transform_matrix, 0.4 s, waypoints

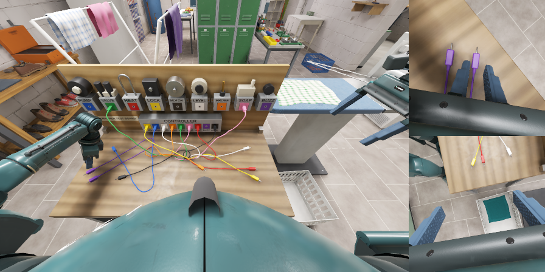R 380 -403 315, -3 43 -90, 100 1 -2, 110. L 407 501 56, -31 39 -87, 78 62 1, 23. Base. Head 0 49. Camera 107 0 577, 66 0 -75, 0 -100 0
right matrix: 0.003 1.000 -0.025 0.380 0.901 0.008 0.434 -0.403 0.434 -0.024 -0.901 0.315; gripper: 0.110
left matrix: -0.539 0.785 -0.305 0.407 0.679 0.620 0.394 0.501 0.498 0.005 -0.867 0.056; gripper: 0.023
base: 0.000 0.000 0.000
head: 0.000 0.851

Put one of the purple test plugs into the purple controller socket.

left matrix: -0.561 0.770 -0.303 0.400 0.667 0.637 0.387 0.511 0.491 0.015 -0.871 0.016
